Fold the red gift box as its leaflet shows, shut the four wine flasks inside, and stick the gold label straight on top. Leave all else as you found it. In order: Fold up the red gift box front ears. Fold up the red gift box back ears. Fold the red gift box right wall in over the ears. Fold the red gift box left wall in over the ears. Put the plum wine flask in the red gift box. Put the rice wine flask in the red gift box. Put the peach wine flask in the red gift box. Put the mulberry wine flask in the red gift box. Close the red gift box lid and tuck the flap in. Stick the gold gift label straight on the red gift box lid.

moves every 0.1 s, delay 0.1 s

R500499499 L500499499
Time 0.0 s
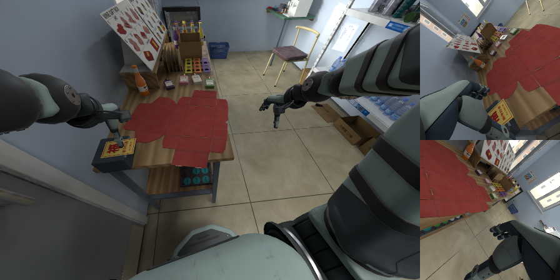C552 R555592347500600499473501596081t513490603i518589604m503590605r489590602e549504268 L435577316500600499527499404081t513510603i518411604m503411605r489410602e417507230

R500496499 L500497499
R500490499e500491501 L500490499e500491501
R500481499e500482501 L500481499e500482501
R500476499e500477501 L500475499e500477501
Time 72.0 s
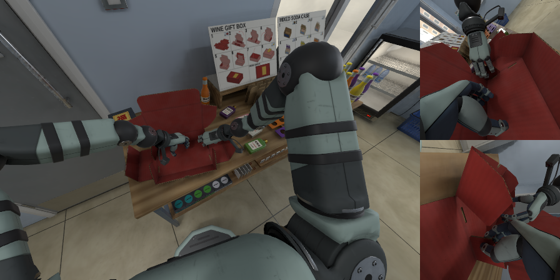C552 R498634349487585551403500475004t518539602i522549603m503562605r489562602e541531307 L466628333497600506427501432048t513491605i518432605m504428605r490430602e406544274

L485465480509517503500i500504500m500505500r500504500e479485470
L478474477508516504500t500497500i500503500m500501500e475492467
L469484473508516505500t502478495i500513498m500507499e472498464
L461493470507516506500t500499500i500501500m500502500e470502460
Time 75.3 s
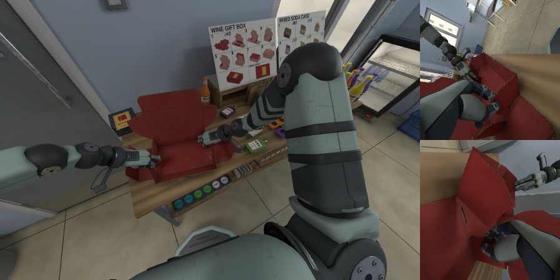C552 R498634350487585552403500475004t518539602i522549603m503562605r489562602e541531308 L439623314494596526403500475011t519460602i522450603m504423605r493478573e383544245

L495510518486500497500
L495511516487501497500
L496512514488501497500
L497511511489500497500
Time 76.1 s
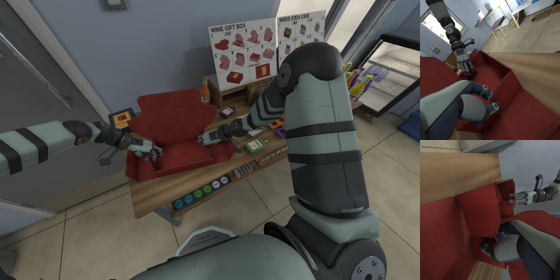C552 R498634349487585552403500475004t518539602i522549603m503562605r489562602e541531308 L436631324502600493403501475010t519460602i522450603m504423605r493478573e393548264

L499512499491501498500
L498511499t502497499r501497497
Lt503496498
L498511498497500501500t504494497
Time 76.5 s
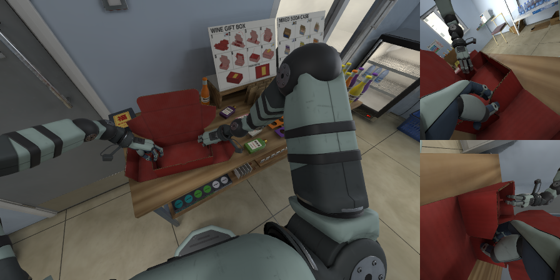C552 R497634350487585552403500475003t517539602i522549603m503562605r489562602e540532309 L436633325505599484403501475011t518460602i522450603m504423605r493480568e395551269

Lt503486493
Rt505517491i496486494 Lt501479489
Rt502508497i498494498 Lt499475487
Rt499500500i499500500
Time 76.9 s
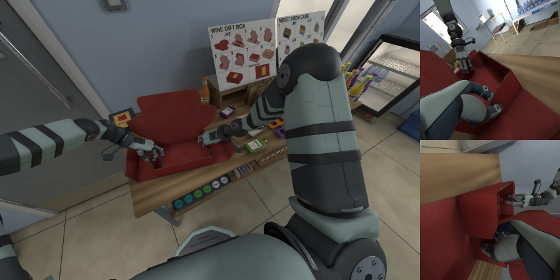C552 R497634350487585552403500475004t518539602i522549603m503562605r489562602e540532309 L436633325505599484403501476013t520466603i521455602m504423605r494479563e395551269

Rt499500500i499501500m500501500r500501500
Rt500500499m500502500r500502500 Lt503477488
Rt501499500i500501500 Lt504478488
Rt501498500i501502500m500503500r500503500 Lt505478488
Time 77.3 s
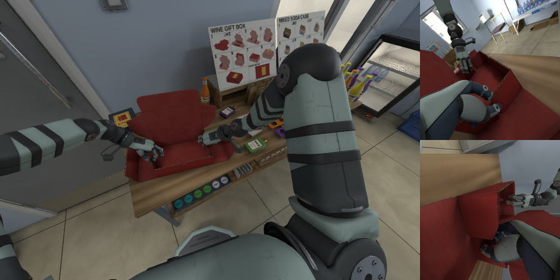C552 R498634350487585551403500475007t517537602i522551604m503563605r489563602e540532309 L436633325505599484403501476012t520464603i521454602m504423605r494479563e395551269

Rt499491501i501507500m500506500r500506500
Rt497482501i499512501m500509500r500509500
Rt497481502i497514502m500510500r500510500 Lt505478488
R500496500498499501500t497480501i497514501m500511500r500511500
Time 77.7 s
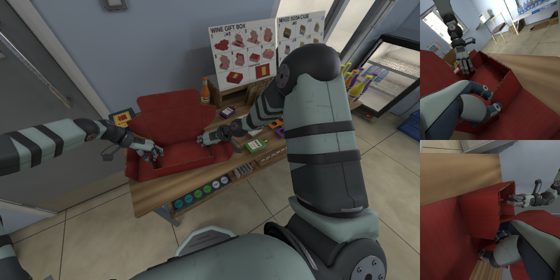C552 R498634350487585551403500475021t516529603i523557604m503569605r489569602e540532309 L436633325505599484403501476012t521464603i521454602m504423605r494479563e395551269

R500490499496499501500t498483501i498513501m500511500r500510500
R501479498491499501500t498484500i497513500m500511500r500511500
R501469496486498501500t499487500i498510500m500511500r500511500
R503465496483497503500t500488500i498511499
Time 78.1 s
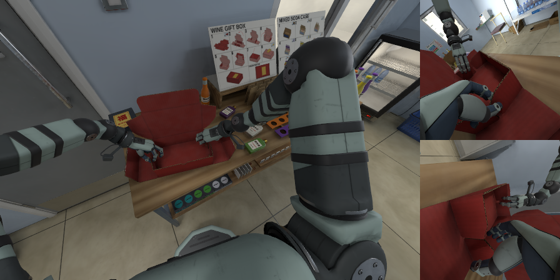C552 R498628349485589543404496474063t513505605i519577606m503584606r489584603e542529307 L436633325505599484403501476012t522464603i521454602m504423605r494479563e395551269

R507468498482496504500t500488499i499511499
R512477501482497506500t500490499
R517485504483497508500i500504499
R521491505483497510500
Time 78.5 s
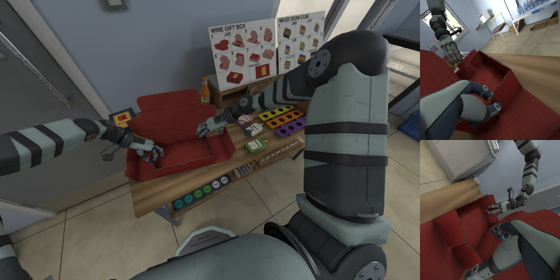C552 R501617348477595519406482472081t513491604i517589604m503590605r489590603e551527305 L436633325505599484403501476012t522464603i521454602m504423605r494479563e395551269

R522493506484497511500
R522496507484498511500
R522499507485498510500
R522514506489499510500
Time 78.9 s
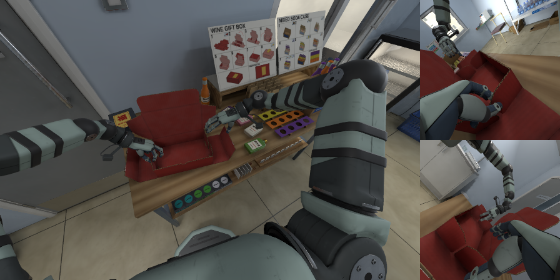C552 R508614349463593498410464474081t513490603i518589604m503590605r489590603e567539311 L436633325505599484403501476012t522464603i521454602m504423605r494479563e395551269

R518533505493499511500
R508544503495500511500
R496543500497500510500
R488532497499500506500 L498510498
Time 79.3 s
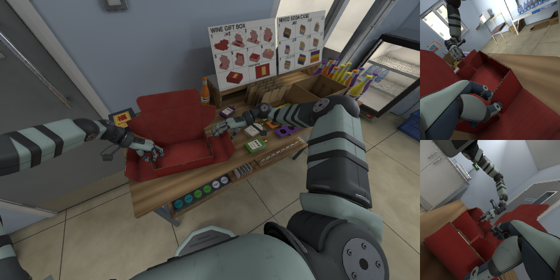C552 R515627350448584486418446479081t513490603i518589604m503590605r489590603e576560315 L436633325505599484403501476012t522464603i521454602m504423605r494479563e395551269

R486519496500500503500
R486508497
R489503498
R492500498
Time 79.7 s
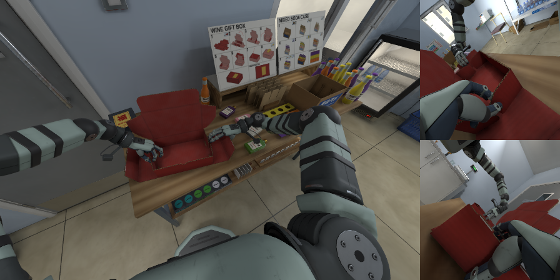C552 R510634349444582486421442479081t513490603i518589604m503590605r489590603e574570318 L436633325505599484403501476012t522463603i521454602m504423605r494479563e395551269

R493500498
R494497498
R496494499t500503501
R496490499t500505502
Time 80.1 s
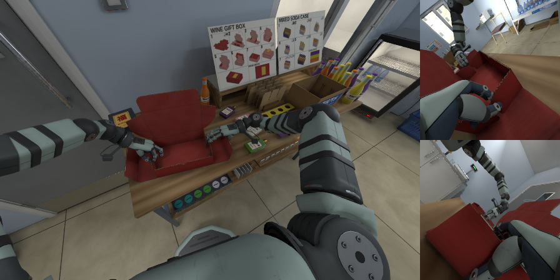C552 R508634348445582486421443479081t513486602i518589604m503590605r489590603e572569318 L436633325505599484403501476012t522464603i521454602m504423605r494479563e395551269

R495487498t500506502
R494484498t500507502
R492482498t500509503
R490482497t500510503
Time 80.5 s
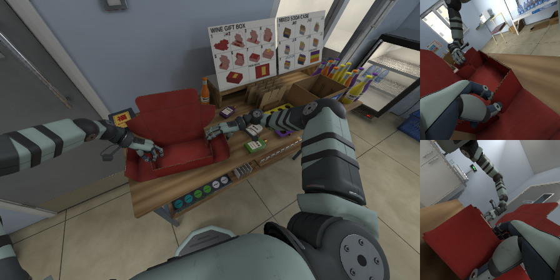C552 R507628348445582486421443479081t512485601i518589604m503590605r489590603e572564318 L436633325505599484403501476012t522464603i521454602m504423605r494479563e395551269

R489483497t500511503
R498490499499500504500t501512504
R511499503497500508500t501512503
R515504504497500508500
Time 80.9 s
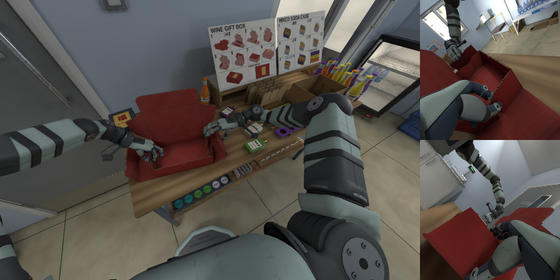C552 R506623348442580486422440479081t512489603i518589604m503590605r489590603e573560317 L436633325505599484403501476012t522464603i521454602m504423605r494479563e395551269

Rt501508502
R501500500t500505501
Rt500503501
Rt500501500
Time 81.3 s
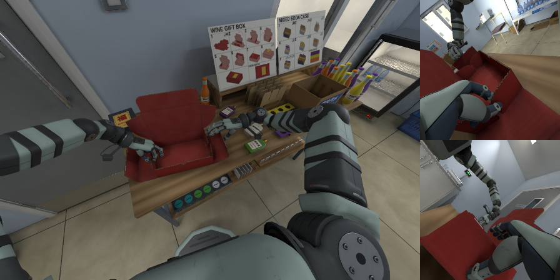C552 R509624348438577484426436481081t513496605i518589604m503590605r489590603e576567316 L436633325505599484403501476012t522464603i521454602m504423605r494479563e395551269

Rt500499499
Rt500498499
R498500499
Rt501501500
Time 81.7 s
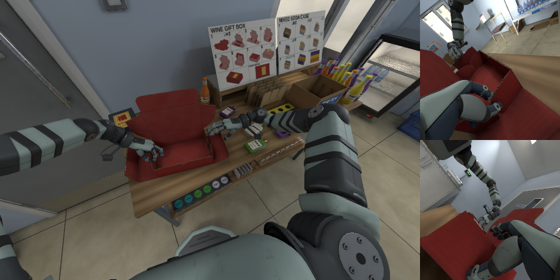C552 R509624348438577484426436481081t513494604i518589604m503590605r489590603e577567316 L436633325505599484403501476012t522464603i521454602m504423605r494479563e395551269

hold
hold
Rt500497500
Rt500494499i500504498m500502499r500501499
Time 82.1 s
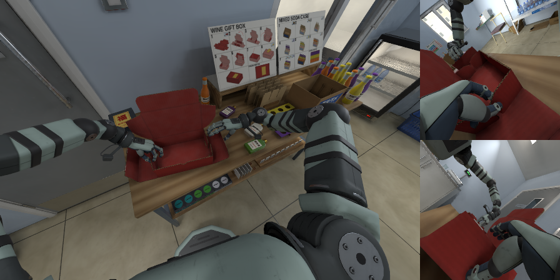C552 R509624348438577484426436481081t513495604i518589604m503590605r489590603e576567316 L436633325505599484403501476012t522464603i521454602m504423605r494479563e395551269

Rt499489496i500512494m500508496r500505497
Rt501485492i500517490m500513492r500512493
Rt500483489i500516489m500514490r500514491
Rt499486489i500509493m500513490r500515489
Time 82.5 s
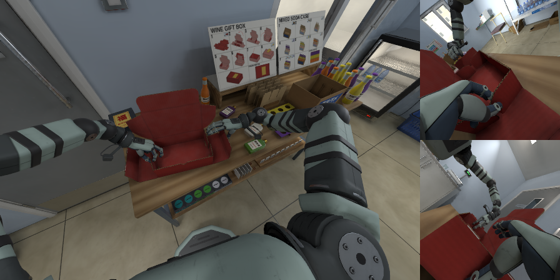C552 R509624348438577484426436481081t513480599i518602597m503599600r489598598e577567316 L436633325505599484403501476012t522463603i521454602m504423605r494479563e395551269

Rt500492493i500505495
Rm500506496r500506495
Rt500498498i500502498r500503497
R499501500
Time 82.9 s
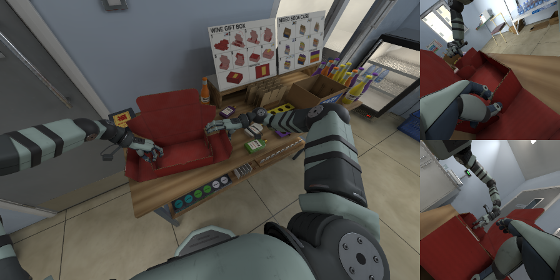C552 R509624348438577484426436481081t513470590i518609591m503610592r489610589e577567316 L436633325505599484403501476012t522463603i521454602m504423605r494479563e395551269

R497507499499500502500
R494513499499500504500
R494518499499500506500
R492518498499500506500e501529500
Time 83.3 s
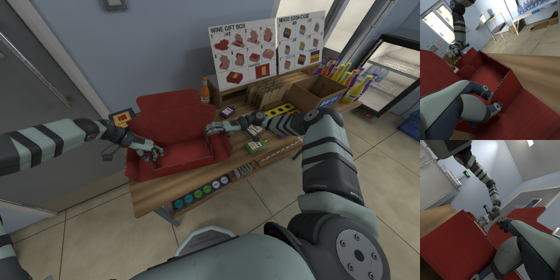C552 R507627348435574483429433481081t512469589i518610590m503611591r489611587e576571317 L436633325505599484403501476012t522463603i521454602m504423605r494479563e395551269

R490512497e501516499
R488503497
R488496497500500501500
R489492497
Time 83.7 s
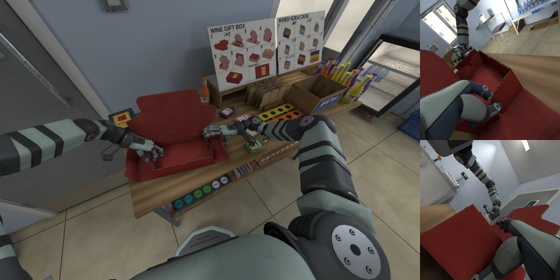C552 R504631347432571483431430482081t513468589i518610590m503611591r489611587e576578317 L435633325505599484403501476012t522464603i521454602m504423605r494479563e395551269

R488487496499499502500
R487483495499499502500
R485482494499500503500t498501501
R482482494499500504500
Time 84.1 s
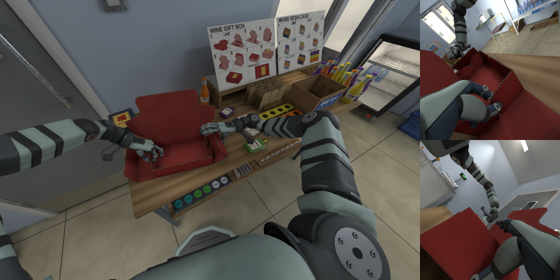C552 R501625347431570482432429482081t513468588i518610590m503611591r489611587e575573317 L435633325505599484403501476012t522463603i521454602m504423605r494479563e394551269

R481484494498499505500
R480486494498499506500
R481489494498500507500t499502501
R482490494498500507500
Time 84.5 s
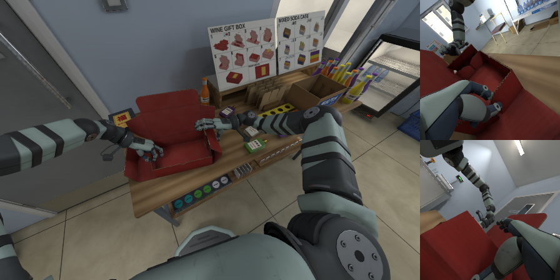C552 R495618345427566481436425483081t512469589i518610590m503611591r489611587e574570318 L436633325505599484403501476012t522463603i521454602m504423605r494479563e395551269

R483493494498500507500
R484495495498500506500
R487498496498500505500
R490499497499500504500
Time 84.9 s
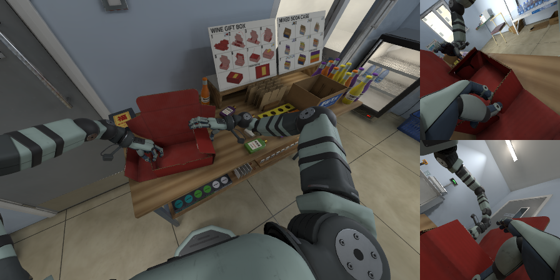C552 R489615343422560480442420485081t512469589i518610590m503611591r489611587e572571318 L436633325505599484403501476012t522463603i521454602m504423605r494479563e395551269

hold
Rt501501501
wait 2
Rt503502504i502494506m500494507r499494507
Rt506505507i501494506m500490508r499493507
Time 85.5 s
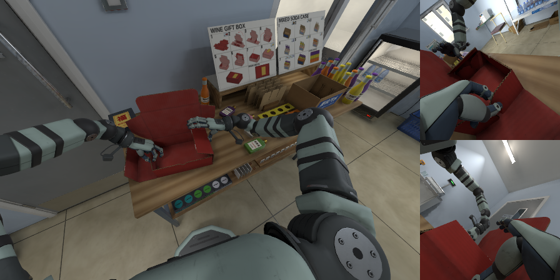C552 R487615343421558480444418485081t512469588i518610590m503611591r489611587e571572319 L436633325505599484403501476012t522463603i521454602m504423605r494479563e395551269

Rt506506508i500483509m500484507r500482509
R496500498t506507507i500482509m500482506r499482508
Rt506507505i502483507m498489506r497481506
Rt506507503i503489505m498491506r496485505
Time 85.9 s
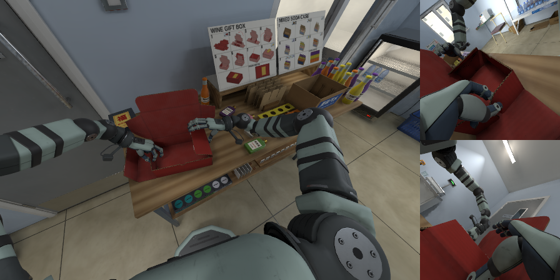C552 R487615343421558480444418485081t518473595i519595600m503595600r488595597e571572319 L436633325505599484403501476012t522463603i521454602m504423605r494479563e395551269

Rt505506502i501488504m499490505r498485504
Rt505505501i500488503m500486503r500486503
Rt505502501i499487503m501485503r502486502
Rt505498499i499487502m501485502r502486501
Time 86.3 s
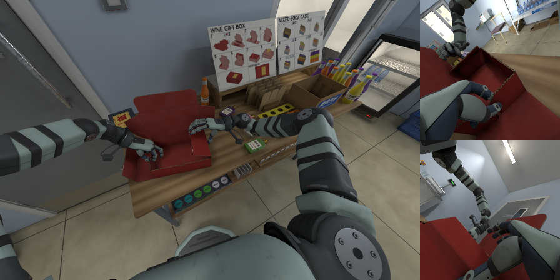C552 R487615343421558480444419485081t525477597i521580606m501582607r485576603e571572319 L436633325505599484403501476012t521463603i521454602m504423605r494479563e395551269

Rt505499500i499487501m501486501r502486500
Rt505500499i499485500m501485499r502486499
Rt505500497i499485499m501485498r502486499
Rt502498497i499486499m501485498r502487498e507506498
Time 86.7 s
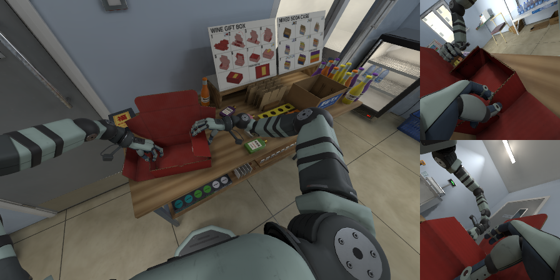C552 R487615343421558480444418485077t529474596i519563608m503564608r488559604e571573319 L436633325505599484403501476012t521463603i521454602m504423605r494479563e395551269

Rt505498497i499487498m500487498e515510495
R500500500t505499498m500491498e517512492
Rt505500499e516512493
Rt502501500e514513492
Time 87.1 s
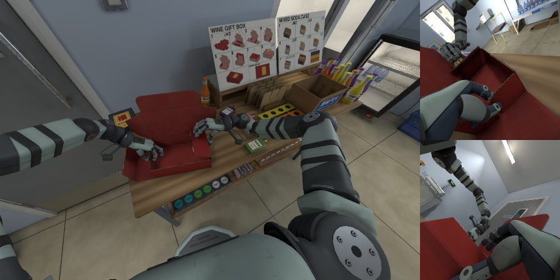C552 R487615342421557480445418485063t534472592i518547606m503547606r490546602e576575317 L436633325505599484403501476012t521463603i521454602m504423605r494479563e395551269

Rt501502503e513513493
Rt502503503e511512494
Rt501503502e508512494
Rt490500501e508514494
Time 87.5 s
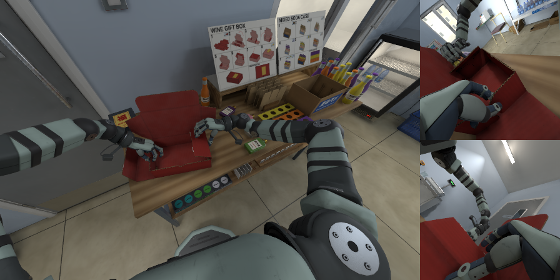C552 R487615343421557480445418485058t537475594i518545606m503546605r490546602e582580314 L436633325505599484403501476012t521463603i521454602m504423605r494479563e395551269

R500500500t490498499e507514494
R507502504t496498498
R513504508500500499500t503498499
R506505506501500494500t507499499
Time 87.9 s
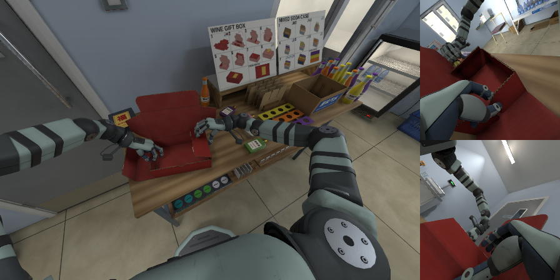C552 R488615343421557480445418485060t529473593i518545606m503546605r490546602e585585312 L436633326505599484403501476012t521463603i521454602m504423605r494479563e395551269

R493506500503500488500t503500500
R487507497505500484500t494500501
R488510496505500482500t492501501
R491513498505500480500t495501502
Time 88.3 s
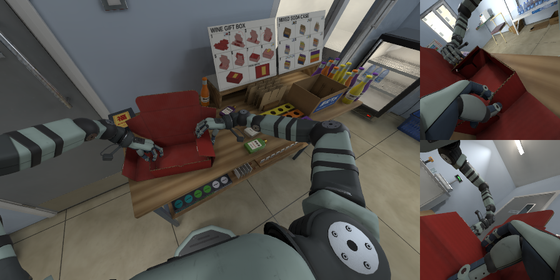C552 R488618344430569482433428482061t534472593i518545606m503546605r490546602e584578313 L436633325505599484403501476012t521463603i521454602m504423605r494479563e395551269

R493514499506500479500t499502501
R495514499506500479500
R497516499506501479500t496501501
R499516500506501478500t498500500
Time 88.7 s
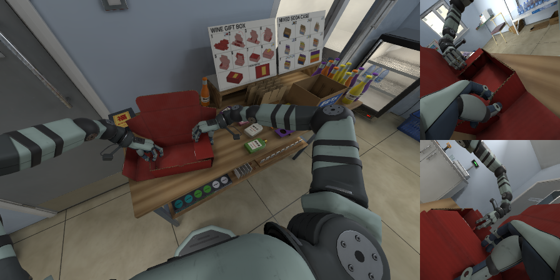C552 R486623344450585487418448478060t529474595i518545606m503546605r490546602e579566315 L436633325505599484403501476012t521463603i521454602m504423605r494479563e395551269

R501515500506500477500t498500501m501500501
R502512500508500477500t499501501i499500500
R502511500509501477500t498501500i499500499e474476501
R504511500510502477500t502499499m500498499
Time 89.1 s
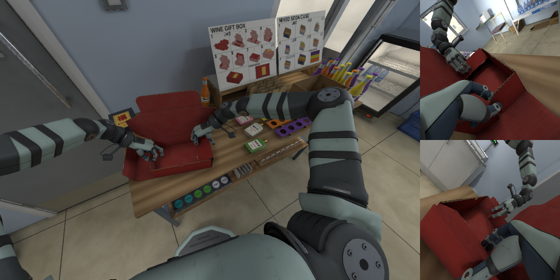C552 R487630344483598497405483474060t527474596i518546606m504547606r490546602e569554317 L436633326505599484403501476012t521463603i521454602m504423605r494479563e395551269

R506513500511502476500t505498498i499498498m499496498
R509516501511503475500t506498499i500497499m499493498
R512518502511503475500t504499499i500494499m499490497
R514520503511504475500i501492499m500489496
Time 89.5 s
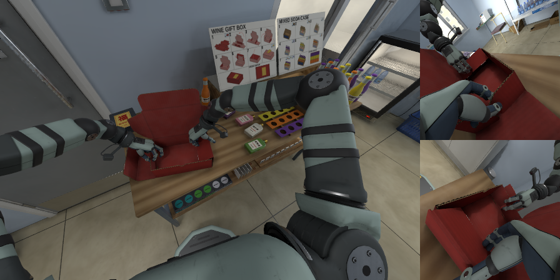C552 R488630345514598513404516476061t530474595i517548605m503548606r490546602e557544316 L436633326505599484403501475012t521463603i521454602m504423605r494478564e396552270

R511519502511504476500t498497498i501491499
R508518501510504478500t496499500i500493499m501502501 Lt500479488r500499501
R507516500509504481500t493501501i501500501m500506503 Lt497480489r500499499
R507513500509504482500t491503502i501511504m500507503 Lt493481490r500499498
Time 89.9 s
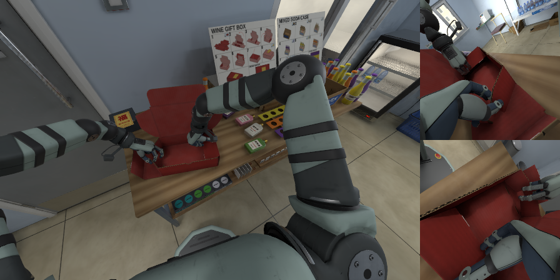C552 R491632345545585526415550485054t530471593i517536603m503538602r490546602e538537312 L436634325505598483403501475011t527462602i521453602m504423605r494477566e396552270

R505508499509504483500t497502502i500509503m500505502 Lt489482491r500499499
R504508499507504484500t506501500 Lt487482491
R506510500504504486500t510500499i499508502m500501500e472516497 Lt486482491i496514492
R508510501503503489500i499511503e480517500
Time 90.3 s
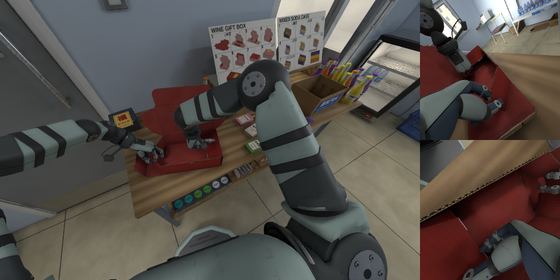C552 R492634345564569533428569496053t524473595i517533601m503545605r490546602e522538307 L436635325505598482403501475010t528461601i521453602m504423605r494476565e396552269

R508509500502502492500i499515506
R507506500501501495500i501518508
Ri503517508
Ri503517508
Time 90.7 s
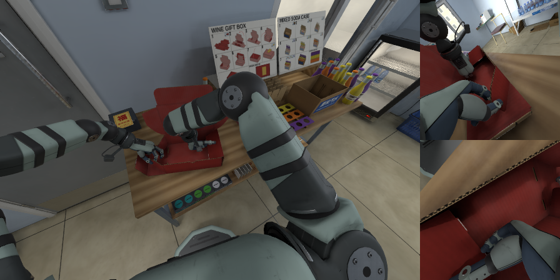C552 R494636345575557533439579502053t533473594i517532598m503546605r490546602e515542305 L436635325505598482403501475010t526461601i520453602m504423605r494476565e396552269

R504506499i505517508
Ri505517508
R505502499498502503500i503518508
R502493499498504507500t499500501i499509503 L500502499500500501500
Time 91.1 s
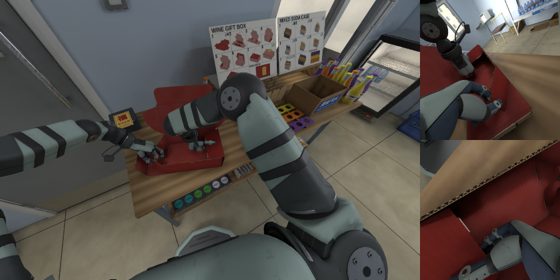C552 R495636345576556533440580502060t533473594i520545605m503546605r490546602e514542306 L436635325505598482403501475010t526461601i520453602m504423605r494476565e396552269

R503488498497505511500t493500501i497499500 L500502498501500501500
R504485498496505514500t491499500i498495499 L500502498502500501500
R505486498495503517500t491496497 L500502498503500501500
R506490498494500518500t497496497i499496499 L500502498504500501500
